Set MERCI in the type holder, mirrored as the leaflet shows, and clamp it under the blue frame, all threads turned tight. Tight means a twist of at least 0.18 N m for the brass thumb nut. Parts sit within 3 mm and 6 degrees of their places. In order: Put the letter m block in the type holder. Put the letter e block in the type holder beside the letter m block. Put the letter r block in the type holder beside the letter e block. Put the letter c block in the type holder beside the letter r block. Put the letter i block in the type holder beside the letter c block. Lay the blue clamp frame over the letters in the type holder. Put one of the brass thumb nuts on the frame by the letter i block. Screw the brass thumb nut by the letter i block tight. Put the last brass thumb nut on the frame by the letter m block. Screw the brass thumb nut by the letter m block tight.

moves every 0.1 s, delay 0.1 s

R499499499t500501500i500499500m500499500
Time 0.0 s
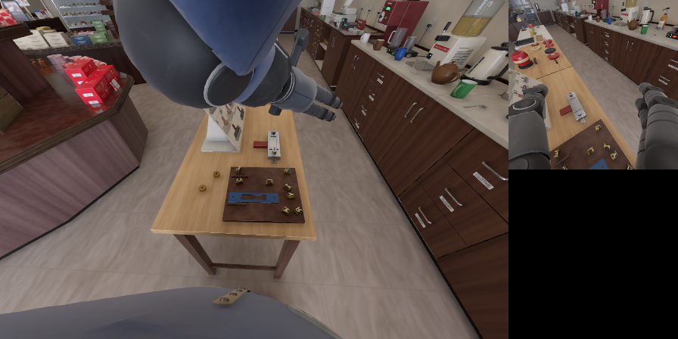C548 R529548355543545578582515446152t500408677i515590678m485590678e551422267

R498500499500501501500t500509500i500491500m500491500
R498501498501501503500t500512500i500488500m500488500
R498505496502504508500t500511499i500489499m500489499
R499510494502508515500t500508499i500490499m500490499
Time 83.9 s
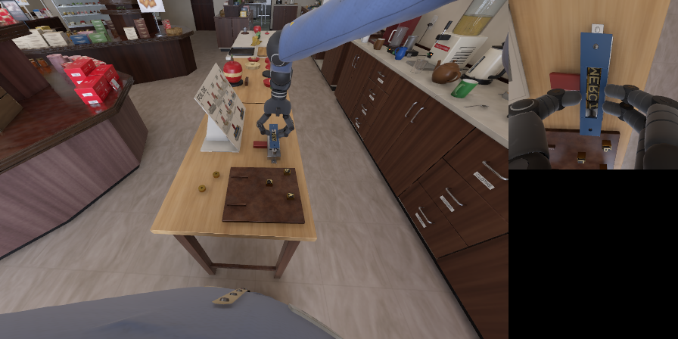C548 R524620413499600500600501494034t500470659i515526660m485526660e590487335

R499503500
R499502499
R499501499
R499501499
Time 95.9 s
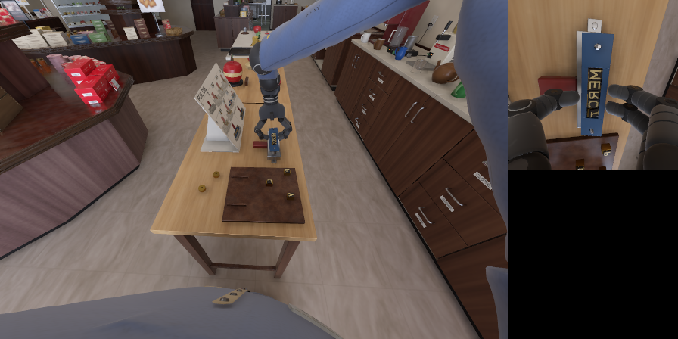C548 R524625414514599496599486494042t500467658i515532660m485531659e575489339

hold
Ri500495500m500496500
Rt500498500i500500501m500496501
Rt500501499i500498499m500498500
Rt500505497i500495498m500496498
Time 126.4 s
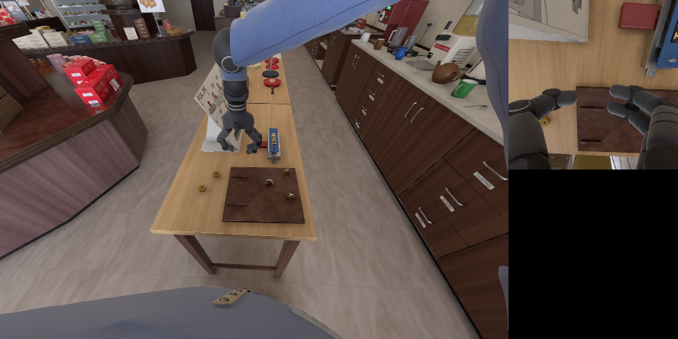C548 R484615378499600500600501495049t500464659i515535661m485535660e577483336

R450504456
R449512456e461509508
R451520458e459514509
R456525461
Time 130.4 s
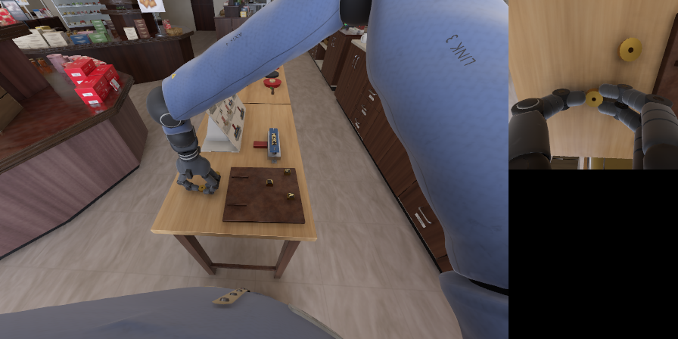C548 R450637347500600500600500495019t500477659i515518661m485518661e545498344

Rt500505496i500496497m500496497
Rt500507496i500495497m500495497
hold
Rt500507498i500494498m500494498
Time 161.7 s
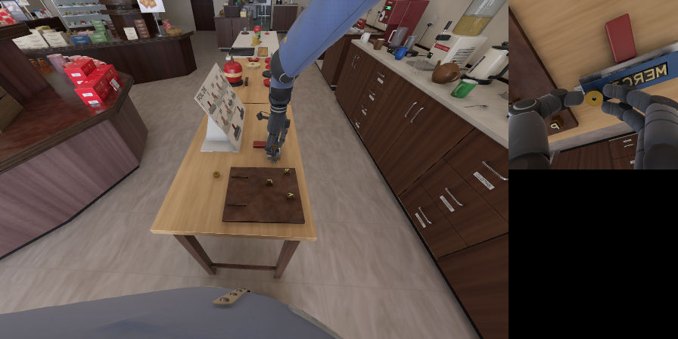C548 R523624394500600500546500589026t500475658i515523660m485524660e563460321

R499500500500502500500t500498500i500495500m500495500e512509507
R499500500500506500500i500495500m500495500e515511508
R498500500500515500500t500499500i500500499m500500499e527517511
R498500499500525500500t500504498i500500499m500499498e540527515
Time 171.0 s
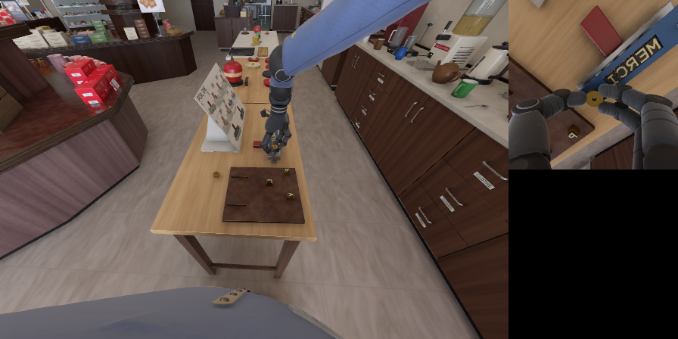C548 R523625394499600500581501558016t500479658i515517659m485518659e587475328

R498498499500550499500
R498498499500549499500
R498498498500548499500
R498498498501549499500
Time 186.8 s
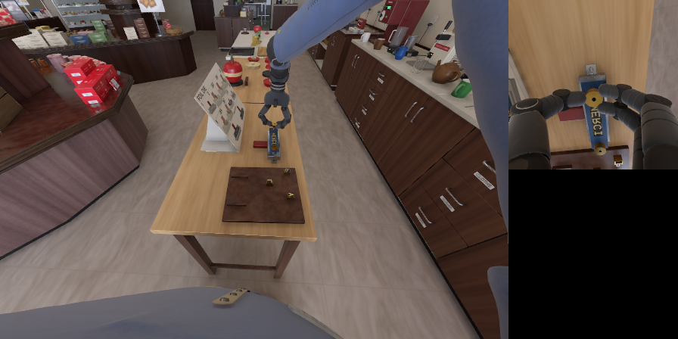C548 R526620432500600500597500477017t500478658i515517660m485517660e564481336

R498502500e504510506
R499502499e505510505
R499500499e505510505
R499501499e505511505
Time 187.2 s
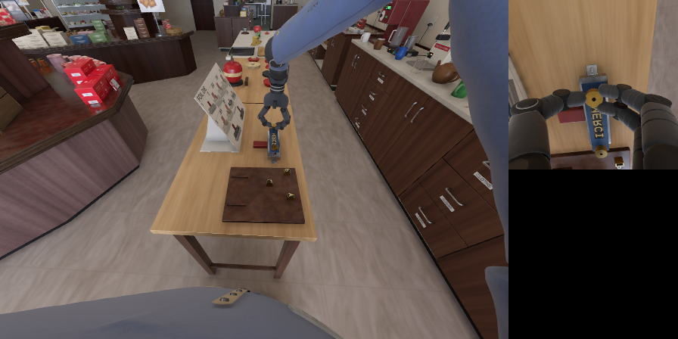C548 R525622432500600500597500477017t500478658i515517660m485517660e567484337

R500502499e504510506
R499503499t500506498m500494496e504511506
R498502499e504511506
R498502499e504511505
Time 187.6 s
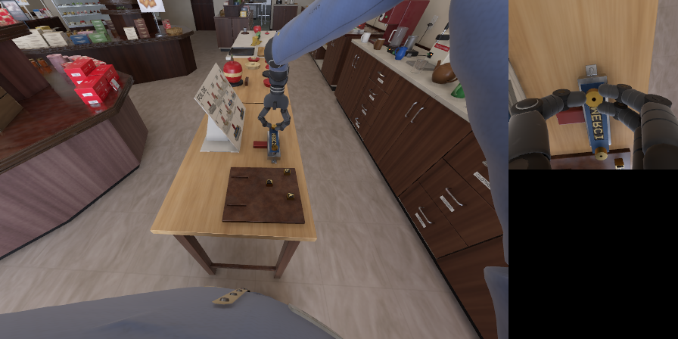C548 R525623432500600500597500477017t500478658i515517660m485517660e569486338

R499501500e504511505
R499502499e504511505
R499501499e504511505
Re504511505
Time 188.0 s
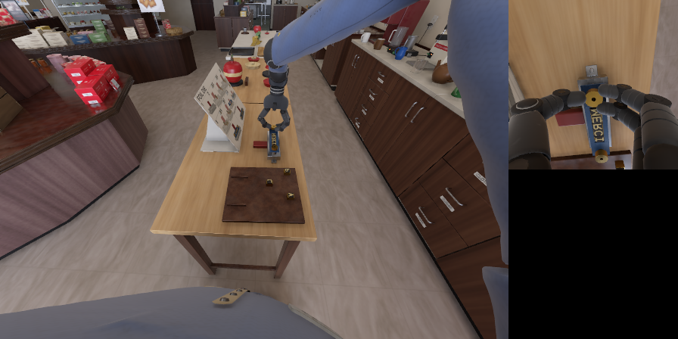C548 R525624432500600500597500477016t500478658i515517660m485516659e572489340

hold
hold
hold
R498501499500503500500m500495499
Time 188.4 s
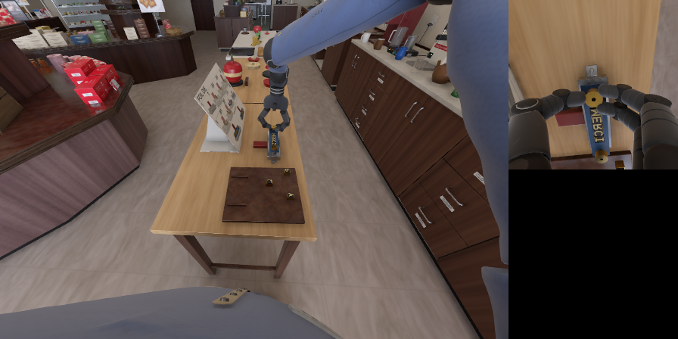C548 R525625432500600500597500477016t500478658i515516660m485516659e574491340

R498501499500507500500e506514506
R499502499500511500500e510520508
R499502499500517499500
R498502499500528499500
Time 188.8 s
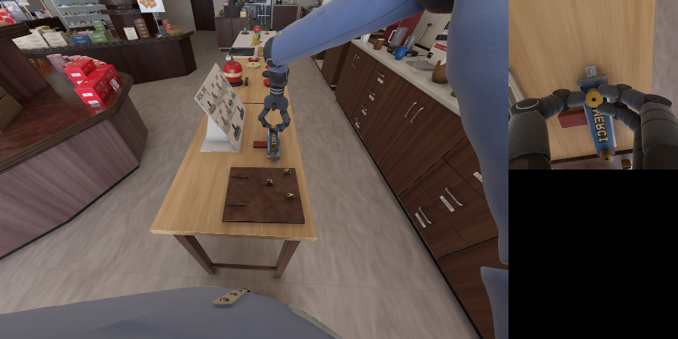C548 R525624433500600500594500467016t500478658i515516660m485516659e577494341

R498502499500537500500
R498501499500545500500
R498501499500550499500
R498501499500547499500
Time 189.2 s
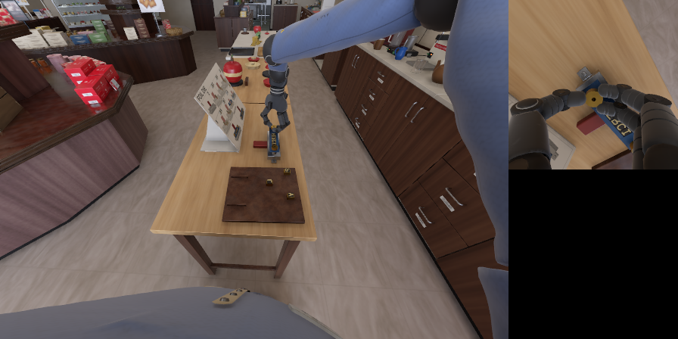C548 R525624433500600500564500424016t500478658i515516660m485516659e582501343

R498501499500543500500e504517506
R498501499500544500500
R498501499500547499500e502518506
R498501499500549500500
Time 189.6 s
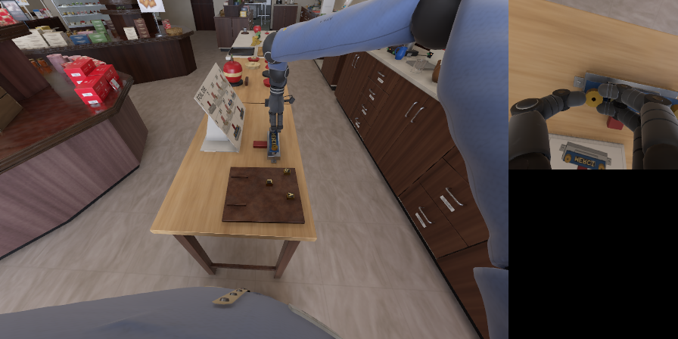C548 R525624432500600500501500400016t500478658i515516660m485516659e586507345

R497501499500550500500
R497501499500550499500e501521506
R497501499500551499500
R497501499500550500500
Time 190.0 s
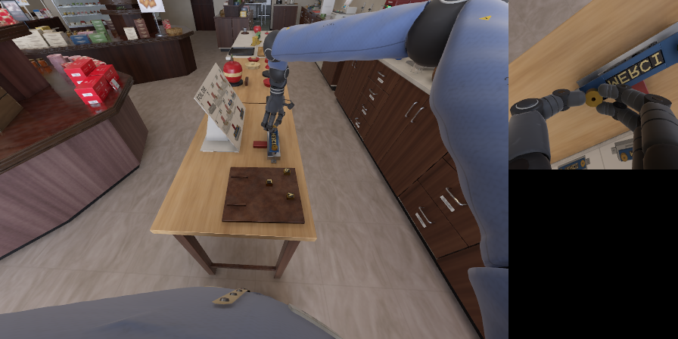C548 R525625432500600500432501427016t500478658i515516659m485516659e589515347

R497501499500550500500e502518504
R497501499500550500500
R497501499500549500500
R497501499499548500500
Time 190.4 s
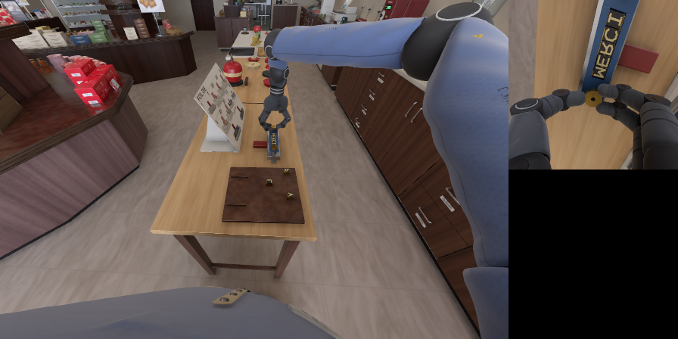C548 R526625432500600501400500495016t500477659i515516659m485515659e592522348

R497501500499548500500e496513504
R497500500500547499500e496507502
R497500499500546499500e496505502
R497500499500545500500e497505502
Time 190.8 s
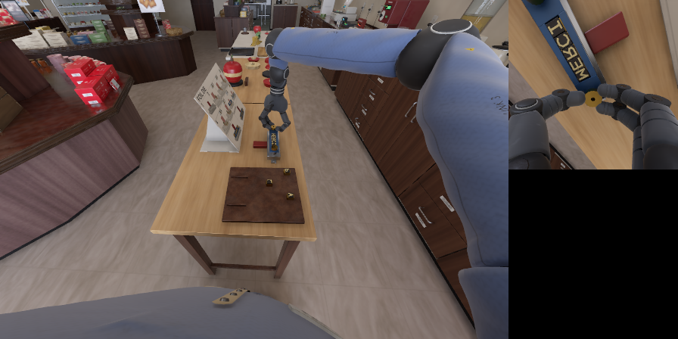C548 R526625432500600500422500563016t500477659i515516659m485515659e592526349

R497500500500546500500e497502501
R497500500500546500500e497502501
R496500500500546499500e496503501
R497500500500546499500e495504502
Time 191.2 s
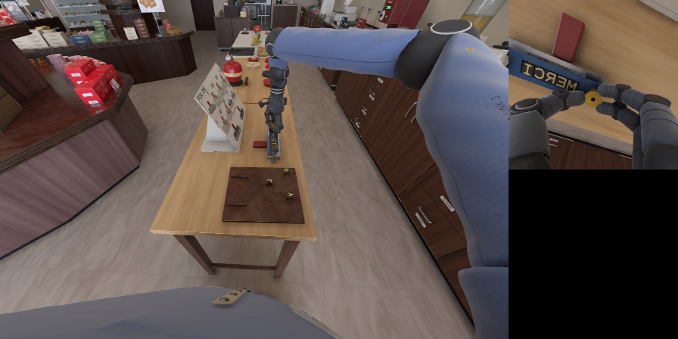C548 R526625432500600500481500598016t500477659i515516659m485515659e592526349

R497500500500546499500e498503500
R497500500501533500500
R497500500500515500500
hold
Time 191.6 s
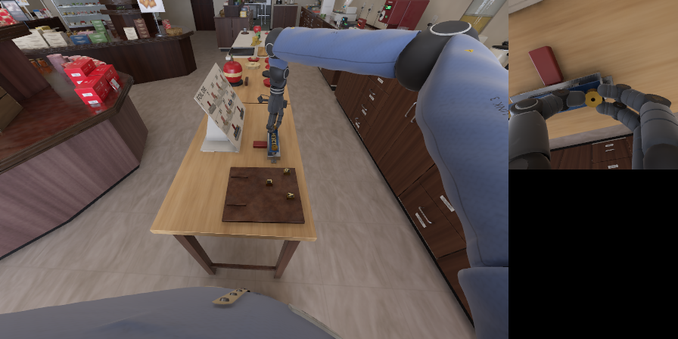C548 R526625432500600500542500591016t500477659i515516659m485516659e593527349

hold
R499499499
hold
hold
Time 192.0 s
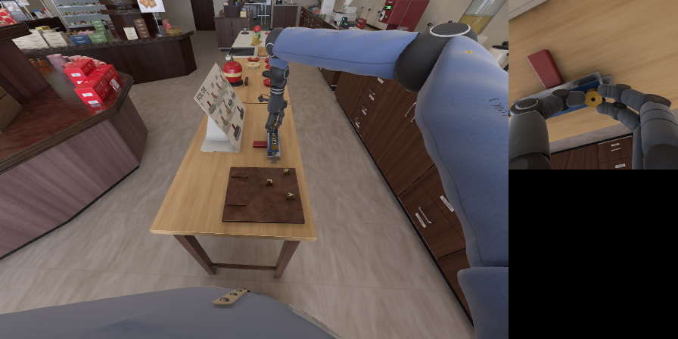C548 R526625432500600500545500589016t500477659i515516660m485516659e593527349

hold
R499498499t500508496i500495498m500497498
hold
R499499499
hold
Rt500507497i500495498
R498500500500499500500t500503499i500498499m500498499
R497501500500497500500t500499500i500501500m500501500e494497501
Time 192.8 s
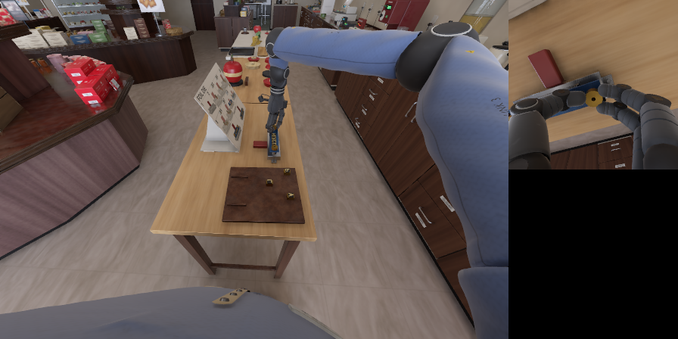C548 R526625432500600500545500590016t500477658i515516660m485516659e593527349

R497501500500495500500t500498500i500502500m500502500e493492500
R497500500500492500500t500497500i500503500m500503500e493492500
R498500500500486500500t500496500i500504500m500504500e496499501
R498499499500479500500t500496500i500506500m500506500
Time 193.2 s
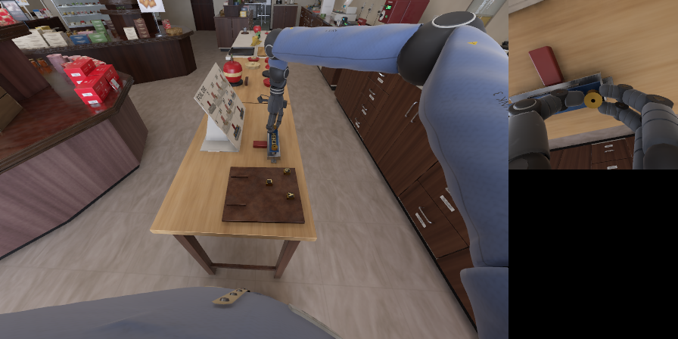C548 R525625432500600500535500594022t500474658i515519660m485519659e592524348

R499499499500469500500t500499500
R499498499501458500500t500501500m500503501
R499498499501453500500t500502500
R500498499500452500500e491487499
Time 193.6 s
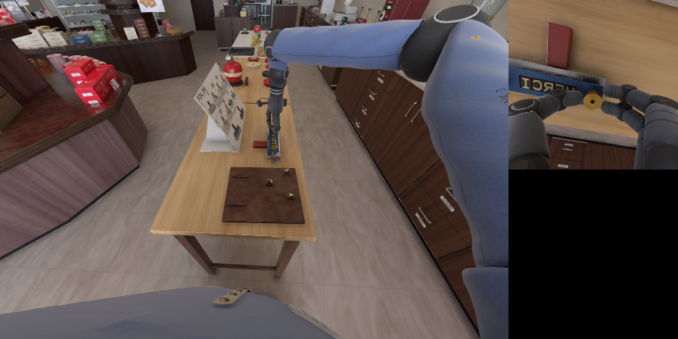C548 R525625432500600500481500598029t500473658i515524660m485524660e591522348

R499499499500451500500
R499499499500450500500
R499499499500450500500e491486498
R499498500500450500500
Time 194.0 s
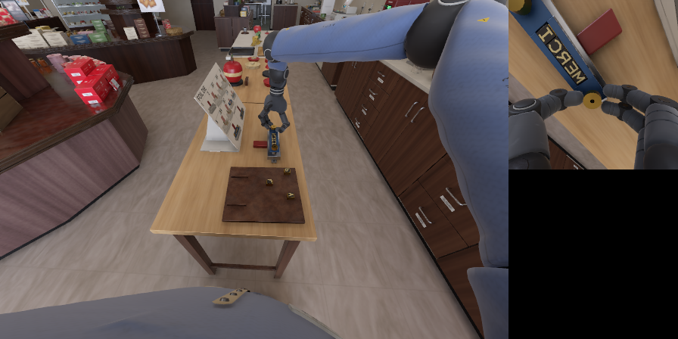C548 R525625432500600500425500566028t500474658i515524660m485524660e589515347

R499498500500450500500
R499499499500450500500e488484497
R499499499500450500500t500501500
R499498499500449500500
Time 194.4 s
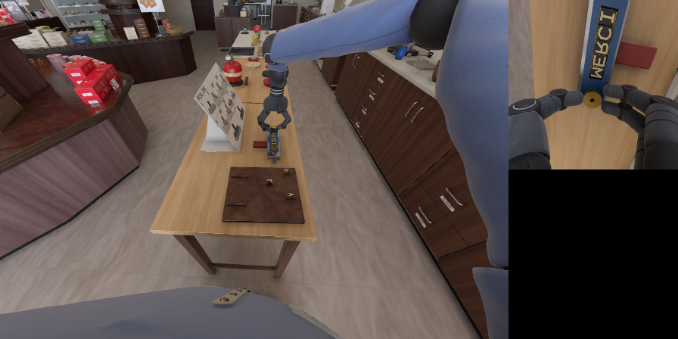C548 R525625432500600500400500494028t500473659i515524660m485524660e585507345

R500499499500448500500e486484496
R499499499500448500500
R499499499500448500500
R499498499500448501500e483483495
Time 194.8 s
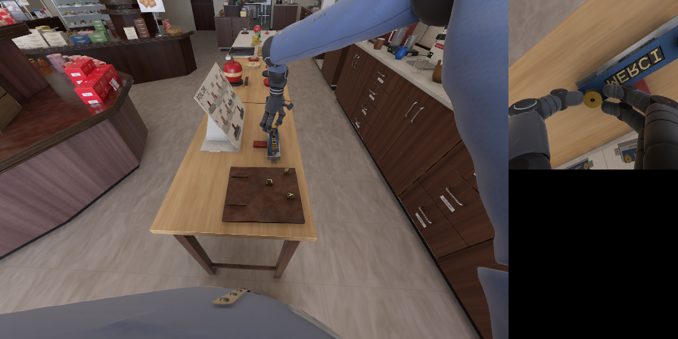C548 R525625432501600500443500418028t500474659i515524660m485524660e579498343

R499498499500448501500
R500498499500447500500
R500499499500447500500
R499499499500448501500
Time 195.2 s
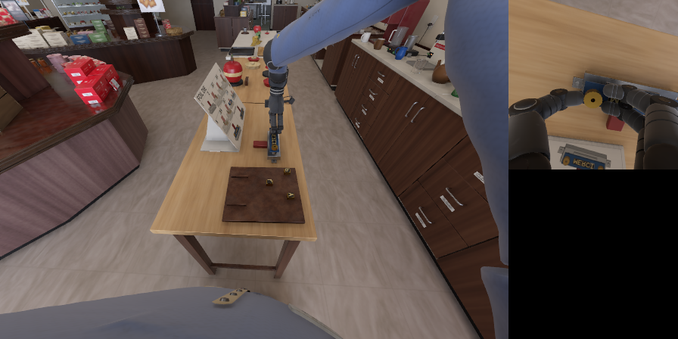C548 R525625432501600500521499402028t500474659i515524660m485524660e571489340

R499499499500449501500e479487495
R500498499500451501500
R499498499500454500500e489497499
R499499500501454501500e498502501
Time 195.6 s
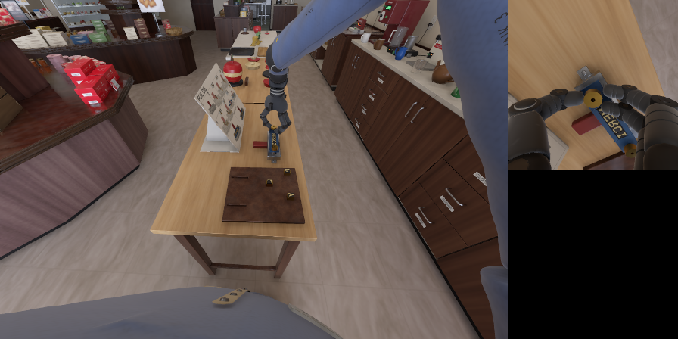C548 R525625432500600499578499437028t500474659i515524660m485524660e562483337

R500500500500454501500e501504502
R500499499500455500500e501505503
R498498499500455500500e500505502
R499498499500454500500e500504502
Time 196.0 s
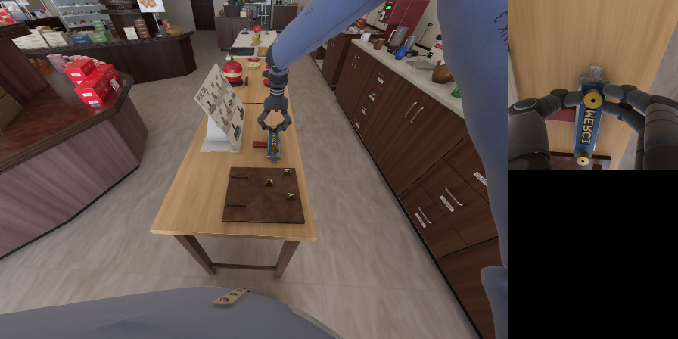C548 R525625432500600500600500503028t500474659i515524660m485524660e561482336

R499499499500455500500e500505503
R499499499500457500500e500505503
R499499499500473500500
R500498499500490500500
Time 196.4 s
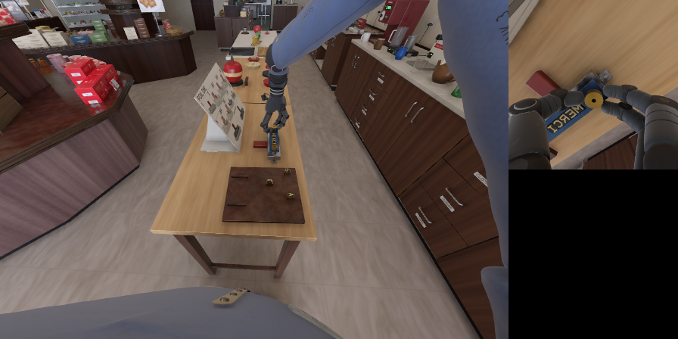C548 R525625432501600500575499566028t500474659i515524660m485524660e561482336

R499499499
hold
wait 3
R498498499
hold
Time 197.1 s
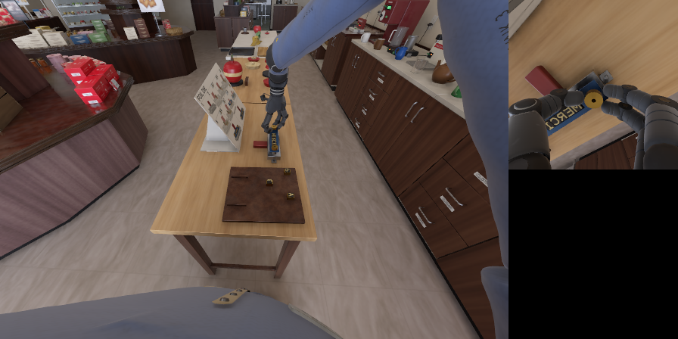C548 R525625432501600500569499572028t500474659i515524660m485524660e561482336

hold
hold
Rt500505500i500495500m500495500e504507504
R499498500500501500500
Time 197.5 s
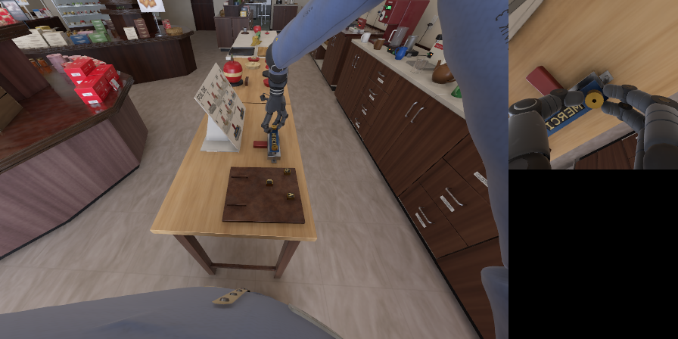C548 R525625432501600500569499572027t500474659i515524660m485524660e561482336

R500498500500503500500t500504500i500495500m500495500
R500497499500505500500t500498500i500495500m500495500
R500497499500514500500i500495500m500499500
R499498500500525500500t500501498i500500499m500499499
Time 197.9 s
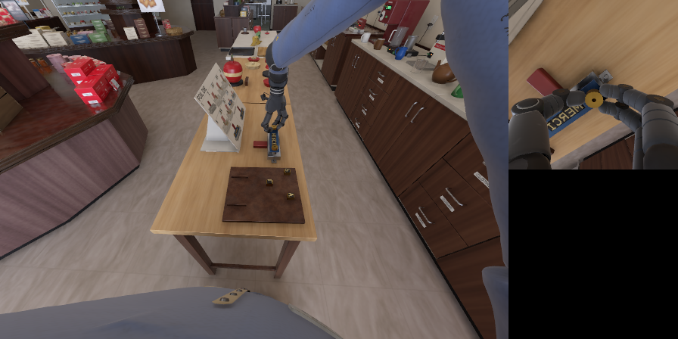C548 R525624432500600500574500567020t500476659i515518660m485519661e563482337

R499499500500537500500t500505498i500498498m500497498
R498499499500548499500t500508497i500497498m500495497
R499499499500552499500t500507497i500496498m500494497
R499498499500552500500t500507497i500495498m500493497
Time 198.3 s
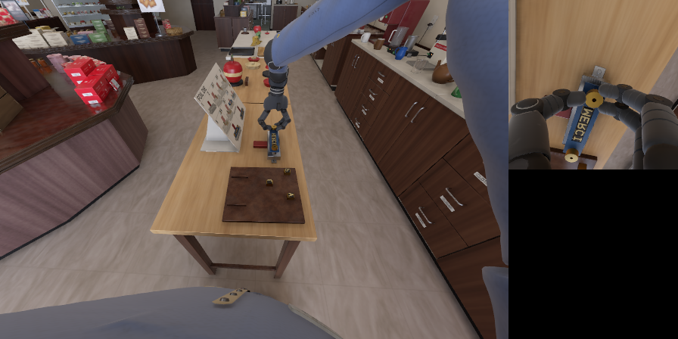C548 R525625432500600500599500510017t500478658i515517659m485518660e569487339

R499498499500552500500i500494498
R499499499500553499500m500494498
R498498499500554499500i500495498
R497498498500552499500
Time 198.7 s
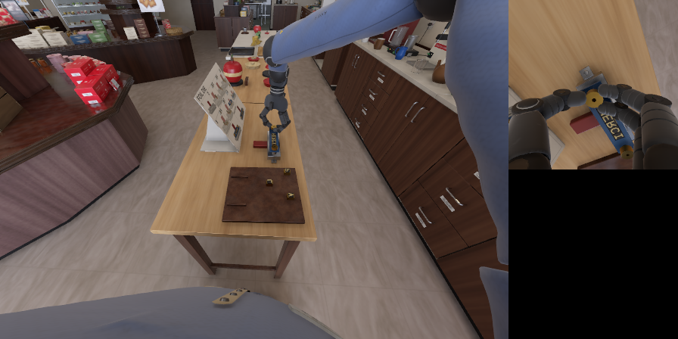C548 R525625432500600500576500435016t500478658i515516659m485518660e578496342

R498499498500552499500
R497498499500551499500
R497498499500550500500
R497499499500550500500e506521506
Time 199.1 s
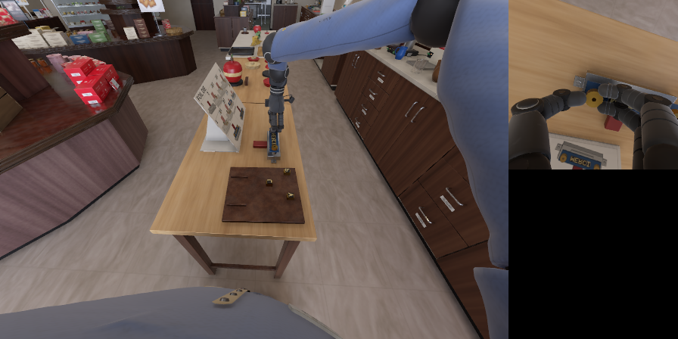C548 R526624432500600500506500400017t500478658i515517660m485518660e584505344

R497498499500550499500
R496498499500550499500
R496498499500549499500
R496498499500548500500e500516505
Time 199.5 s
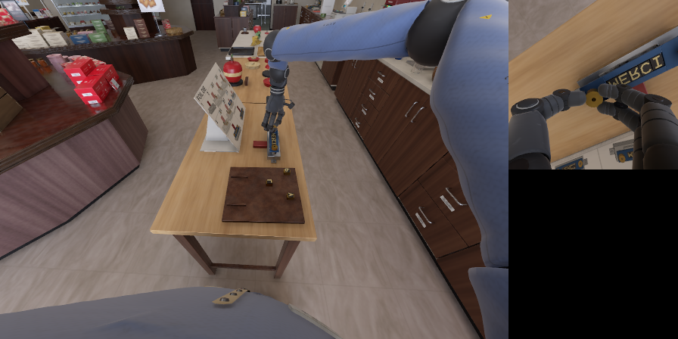C548 R526625432500600500441500419017t500478659i515516660m485517660e589514346

R496498500500548500500
R496498500500548499500
R496498500500548499500
R495498500500547500500
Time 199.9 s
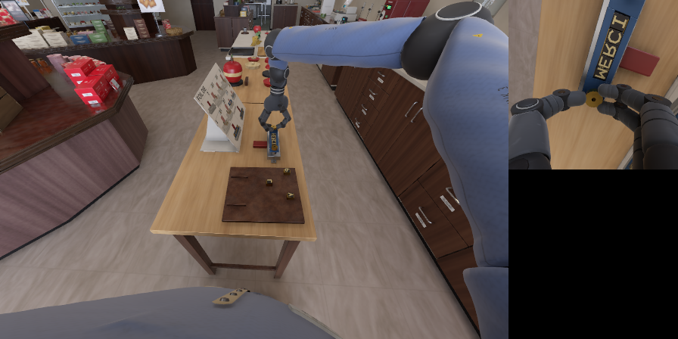C548 R526625432500600500400500490017t500478659i515516660m485517660e591521348

R496498501500547500500e498513503
R496498501500547499500e495510503
R496498501500546499500e494507503
R496498501500546500500e497503501
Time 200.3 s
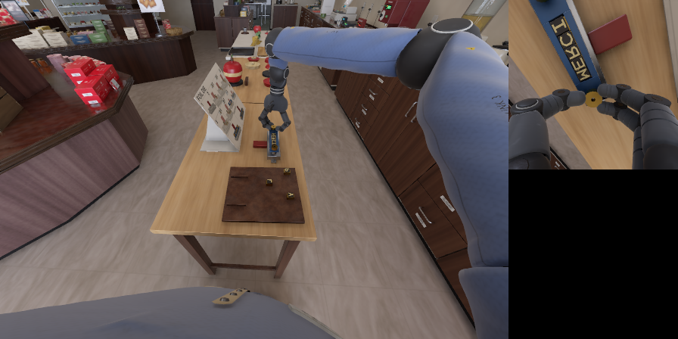C548 R526625432500600500419500559017t500477659i515516659m485517660e592526349

R497498501501546500500e496502502
R497498501500546499500e495501501
R497498500500546500500e495501502
R497497501500546500500e496501501
